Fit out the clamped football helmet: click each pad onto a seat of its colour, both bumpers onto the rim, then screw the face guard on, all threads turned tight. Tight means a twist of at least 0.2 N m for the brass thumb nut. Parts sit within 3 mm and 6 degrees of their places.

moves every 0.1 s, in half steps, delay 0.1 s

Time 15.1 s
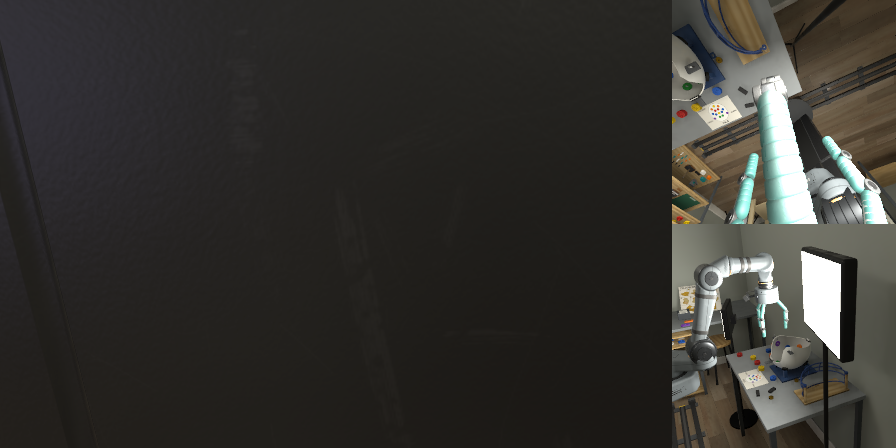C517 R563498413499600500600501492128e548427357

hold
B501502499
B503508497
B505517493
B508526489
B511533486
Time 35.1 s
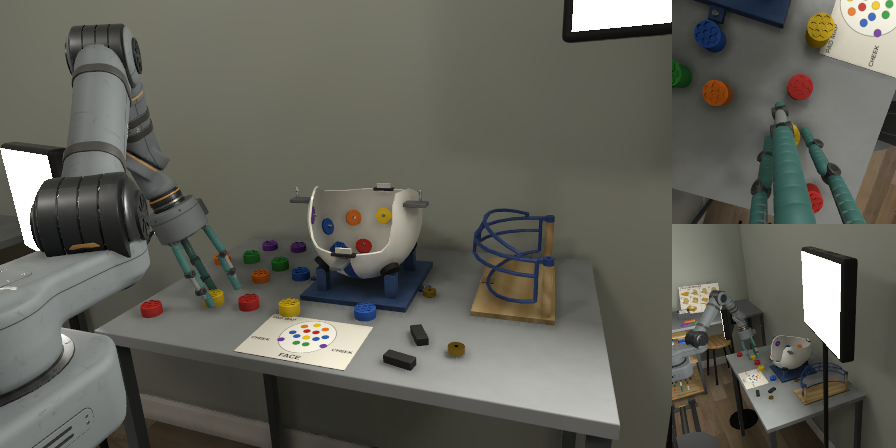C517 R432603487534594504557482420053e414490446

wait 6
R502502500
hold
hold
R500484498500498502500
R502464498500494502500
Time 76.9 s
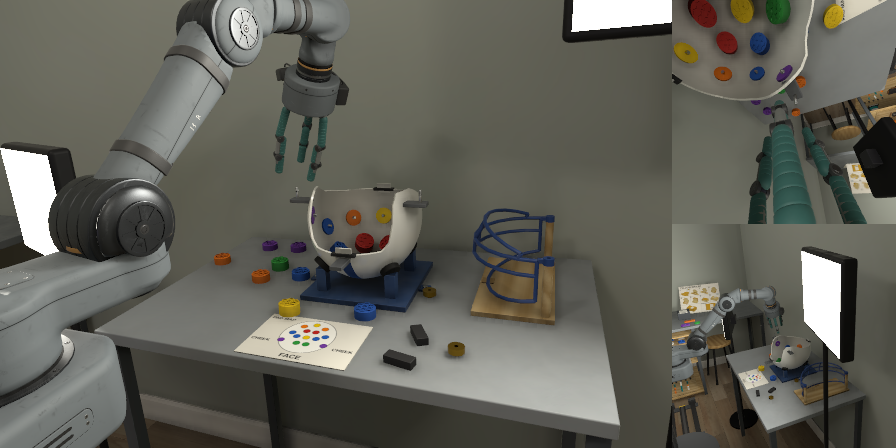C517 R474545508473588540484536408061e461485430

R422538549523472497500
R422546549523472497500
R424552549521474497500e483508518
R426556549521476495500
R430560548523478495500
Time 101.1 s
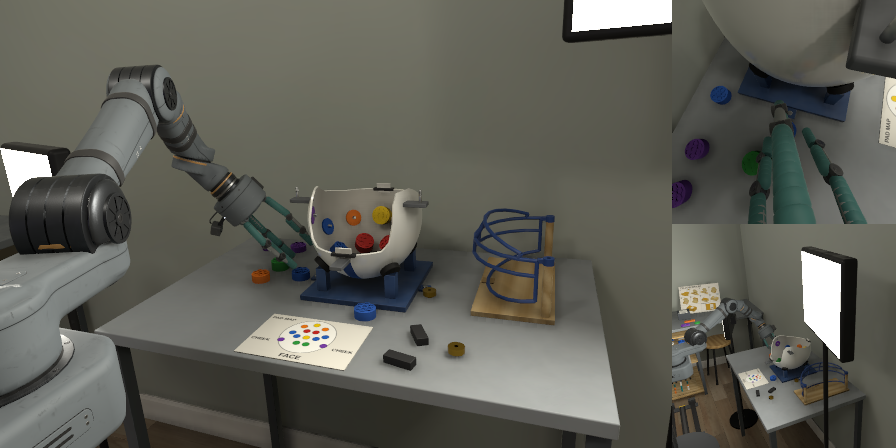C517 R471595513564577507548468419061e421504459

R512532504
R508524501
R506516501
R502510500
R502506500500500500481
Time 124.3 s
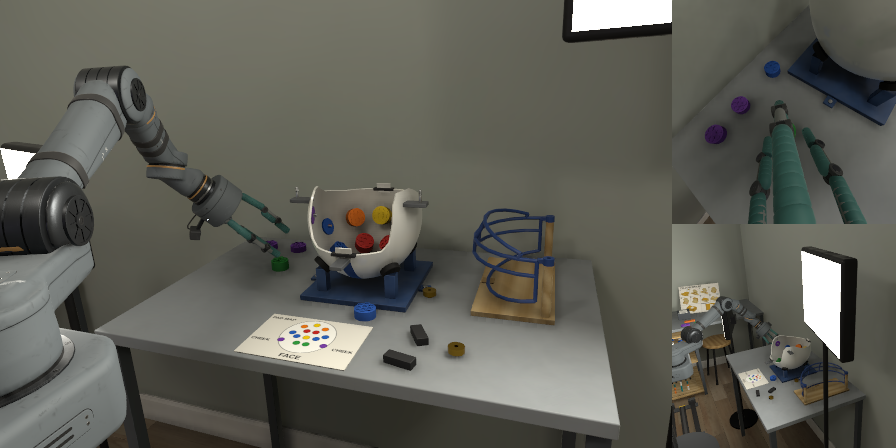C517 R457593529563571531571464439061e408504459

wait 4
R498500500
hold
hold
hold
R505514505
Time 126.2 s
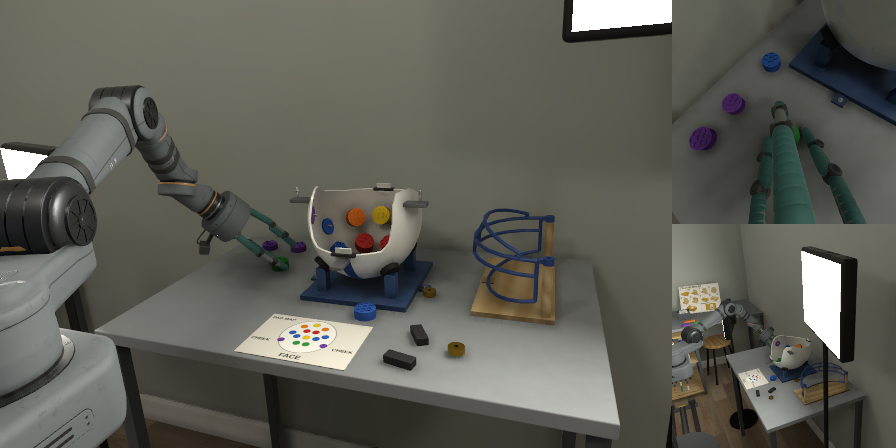C517 R460602531563571532571464439056e411511463

hold
hold
R500500500500500500494
hold
hold
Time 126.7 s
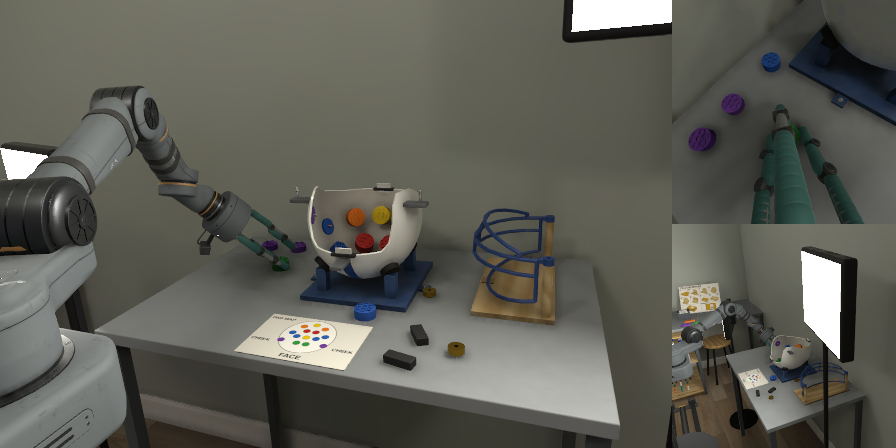C517 R460602531563571532571464439047e411512463

R496484497
R493466495498498500500
R494448489490492500500
R498436486482486501500
R505440483482486501500
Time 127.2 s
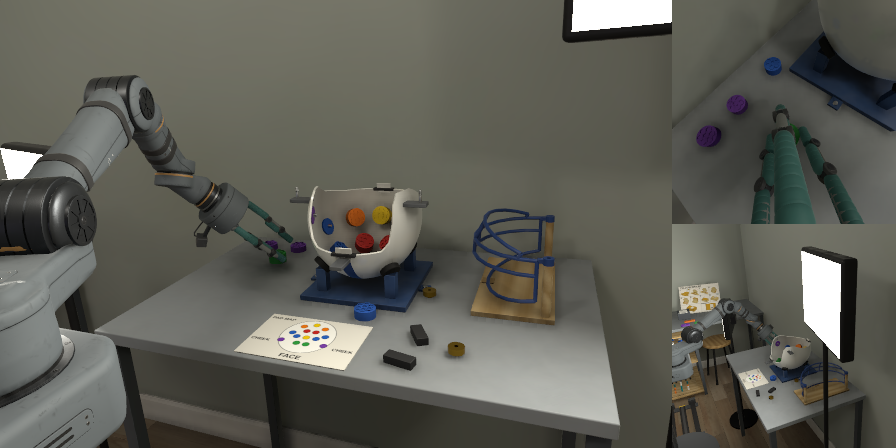C517 R459598530562571532572463441047e410506460

R508450485484488502500
R510454487486490502500
R512454488486490502500
R514454486488488502500
R517454484488488502500
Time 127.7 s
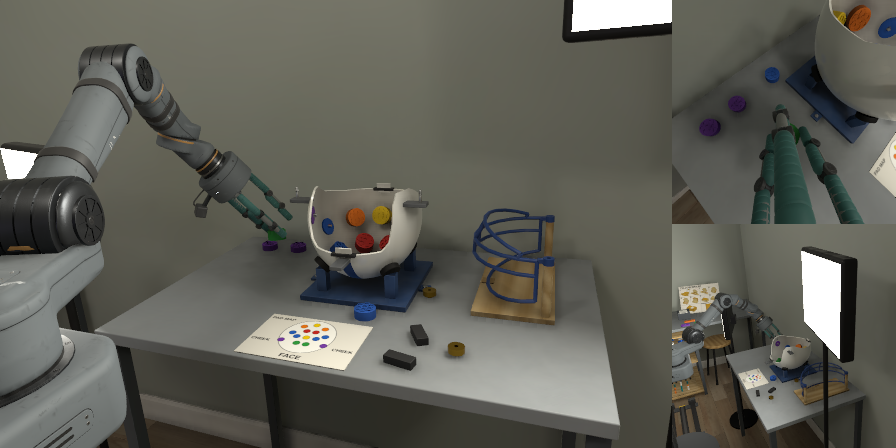C517 R461581526557578527580456458047e414495454

R516456486488488502500
R516456486488490502500
R516458486488488502500
R519458485488488502500
R521456485488488502500
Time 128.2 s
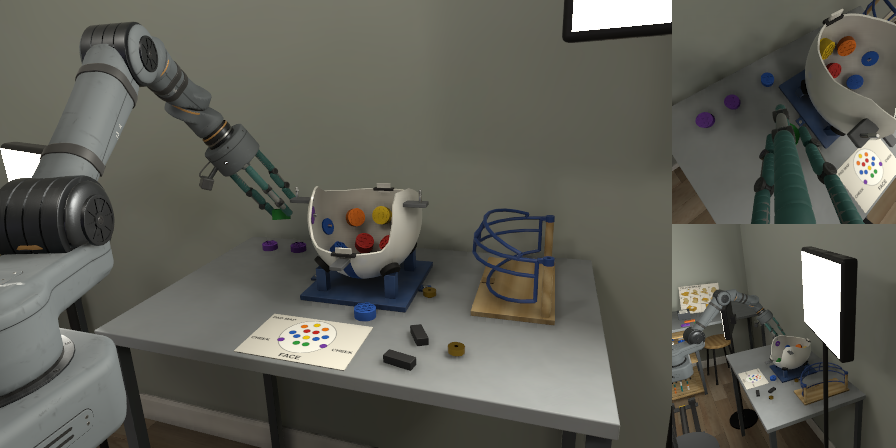C517 R465569522552582524585455473047e419489449

R521458485488488502500
R521460485489486504500
R523462483489486504500
R525462484491486505500
R527462482489486504500
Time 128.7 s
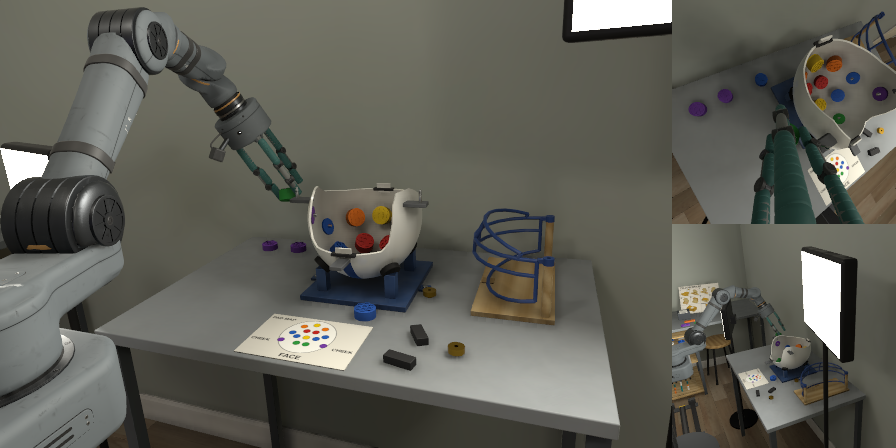C517 R471557517546586522589456489047e425485444

R538454476487480506500
R552448468484474510500
R562458463484472512500
R567478462486470512500
R566500464486470512500
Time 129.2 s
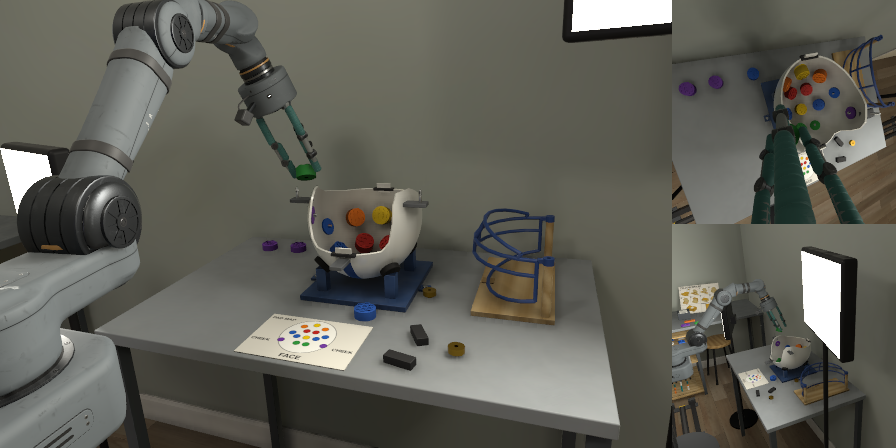C517 R480546511536591520592462509047e438484440

R566520464488470514500
R560548467488470514500
R553570472490470515500
R540584476492472513500
R534588477492474513500
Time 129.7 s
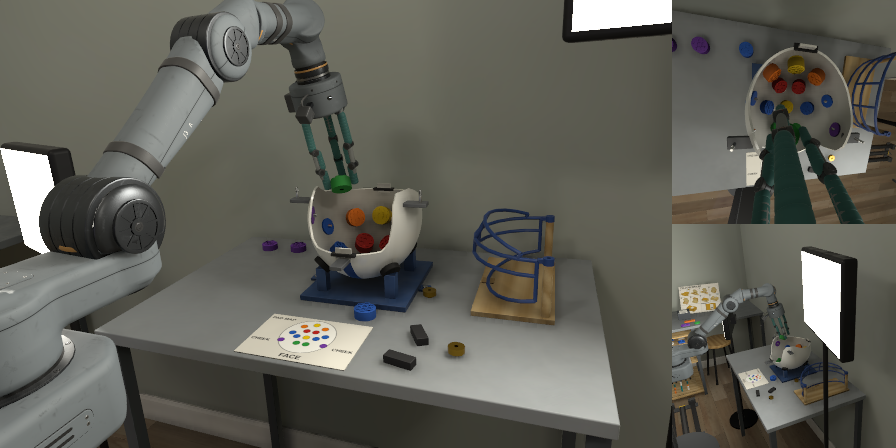C517 R499553500516597516588478542047e457491438

R528590476494476513500
R524590475496478512500
R518582472496480510500
R514568472496484510500
R512550476497488508500
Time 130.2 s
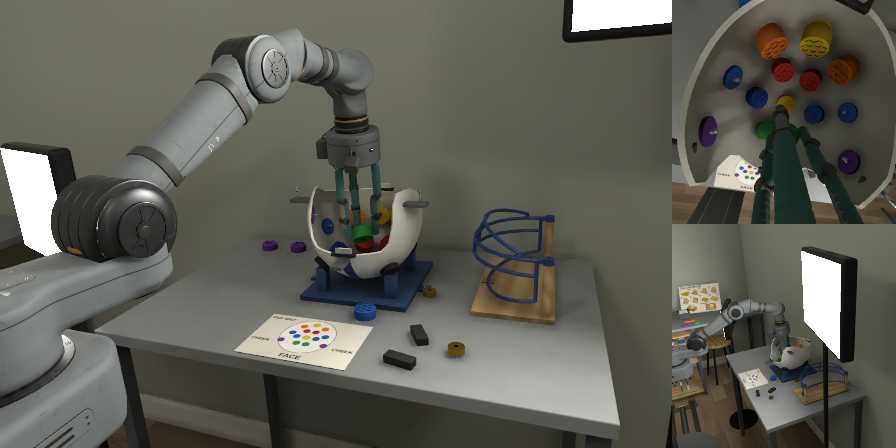C517 R506578493501599513578491562047e470499437

R507534481499492504500
R502516488
hold
R500502500498500500500
hold
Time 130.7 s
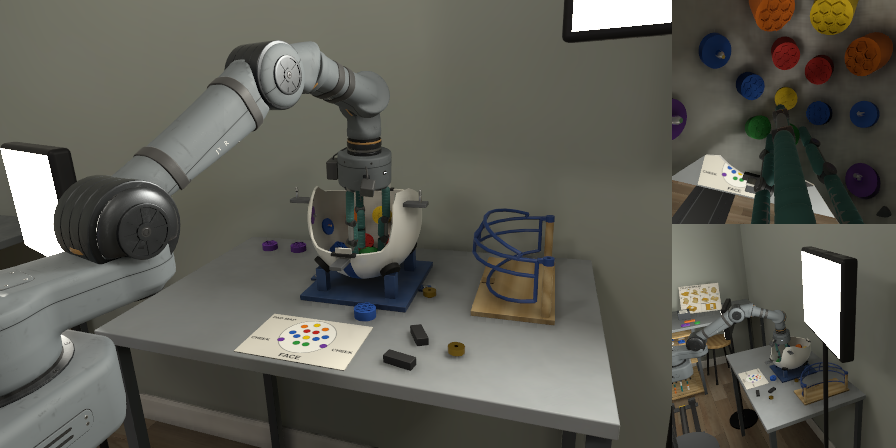C517 R508586489497599512574494567047e474500435

hold
R499506496
R501512492
R501512492
R503508494
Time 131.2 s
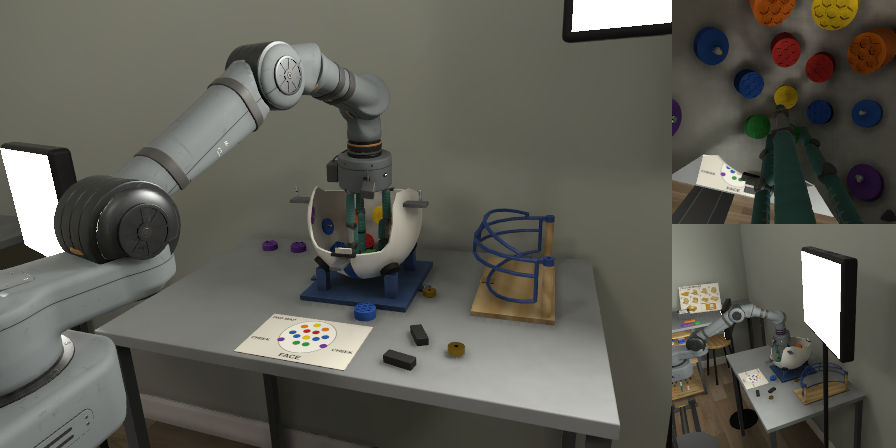C517 R508587488497599511574495567047e474500435

R503506492
R501506494
R501506494
R501506496
hold
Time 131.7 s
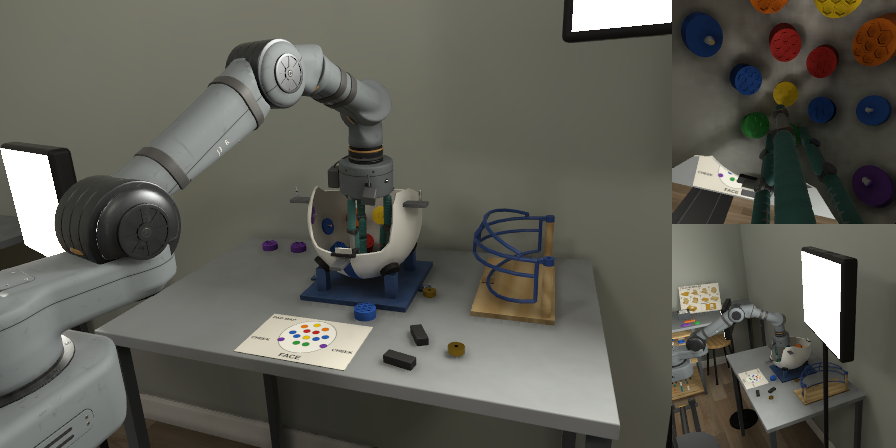C517 R508589486497599511574495567047e474500434

hold
R501510492498500502490
R502516486
R505524481495502503500
R506532475
R506534475493502503500
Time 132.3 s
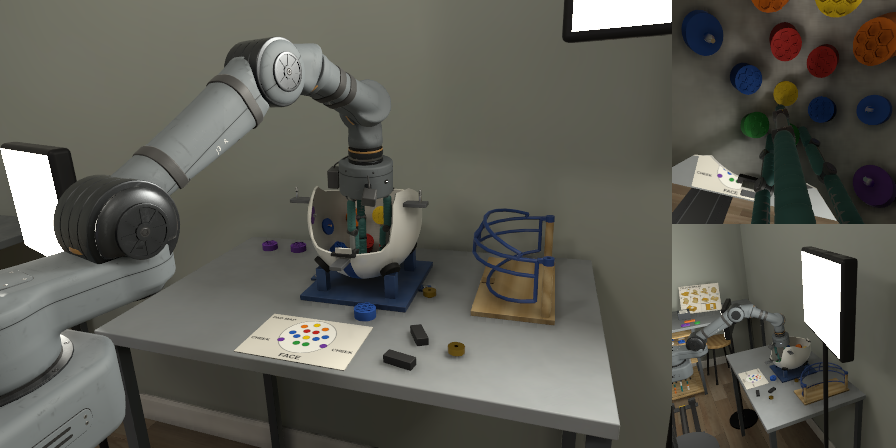C517 R508589486497599512574494567047e475500434

R504530476
R502520484
R501510492496500501505
R498504498500500500500
R498500500
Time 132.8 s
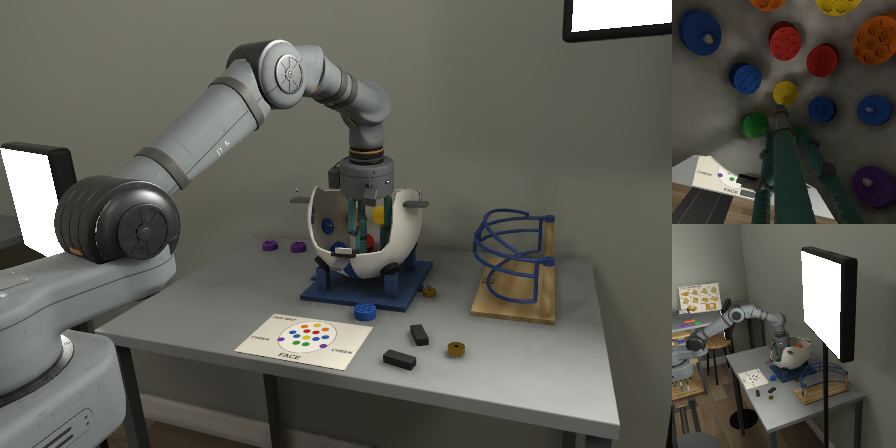C517 R508590486496599511574495567046e475500434

R500498500
hold
R500498500
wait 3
R500500500500500500510
hold
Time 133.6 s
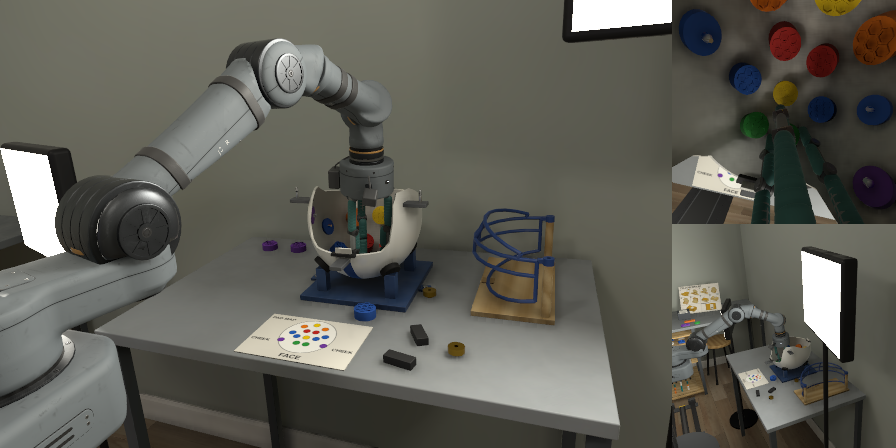C517 R508589486496599511574495567047e474500434

R500492502
R499482504
R497470506
R496460510500504500500
R493444519503510494500
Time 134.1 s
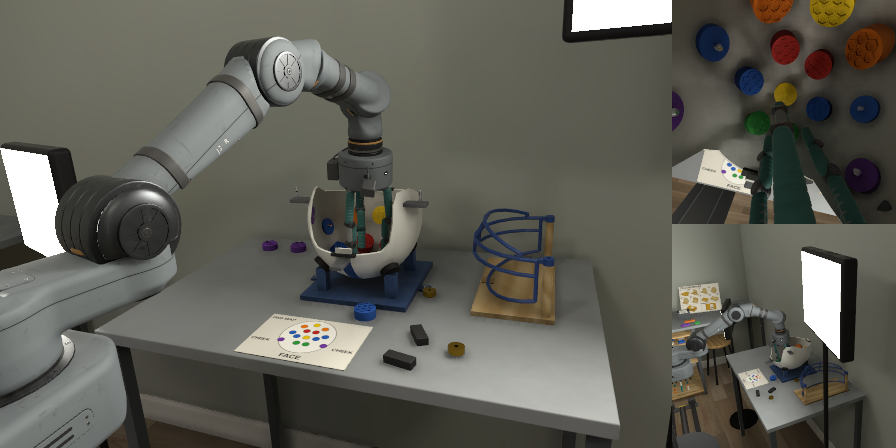C517 R508584487496599512574495567057e474499434

R485428530507516491500
R482416540510522489500
R484410548514526488504
R485412556516528488500
R485418560518530491500
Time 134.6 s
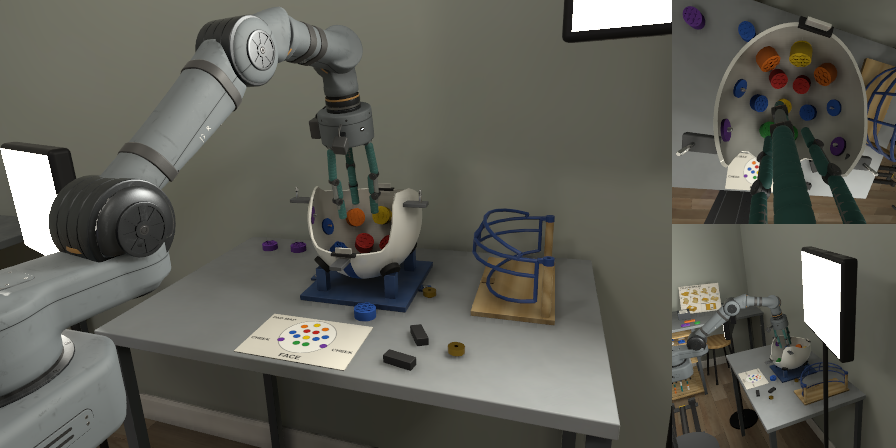C517 R504563498509598520585482550060e465492434

R482430564520530491500
R477444569522528491500
R468466578522528489500
R459488585522528491500
R454512590522528491500
